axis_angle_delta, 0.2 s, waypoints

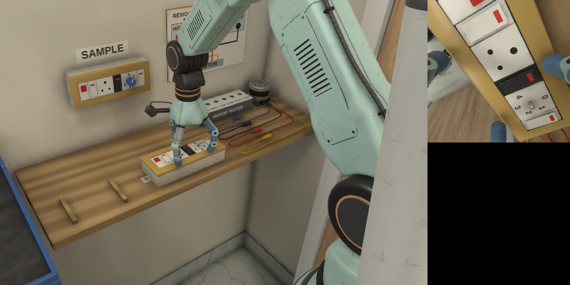R 462 -152 914, -2 -1 -100, 27 -96 0, 96, tips 0 -60 147, 46 27 146, -47 27 147. Base. Camera -56 456 1470, 49 -67 -56, -79 -61 5

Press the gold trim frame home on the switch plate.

position: 0.2 0.0 0.0; rotation: 0.39 -0.92 0.00 0.5; gripper: 8.8; thumb: 0.0 0.8 0.0; index: -0.2 -0.1 0.0; middle: 0.3 -0.2 0.0
base: 0.0 0.0 0.0
